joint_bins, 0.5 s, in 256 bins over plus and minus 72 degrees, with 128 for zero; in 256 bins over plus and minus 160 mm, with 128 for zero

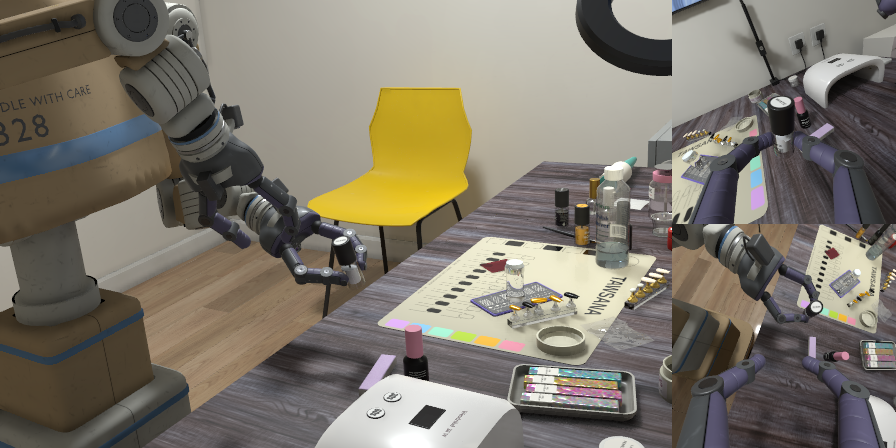R joints 94 12 -81 80 -71 11 145, 432 6 203, 0 50 -87, 96 25 14, 42, tips 0 -30 146, 0 29 147. L joints -5 4 -35 118 31 -37 60, 464 129 116, 93 -16 -33, -26 -92 -29, 17, tips 0 16 145, 0 -17 146. Torso joints 459. Camera 1012 -661 496, -55 77 -31, 83 55 -9

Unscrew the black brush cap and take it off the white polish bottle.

132 125 123 139 127 113 126 85 128 128 128 128 128 128 129 115 113 120 137 131 101 4 128 128 128 128 128 128 128
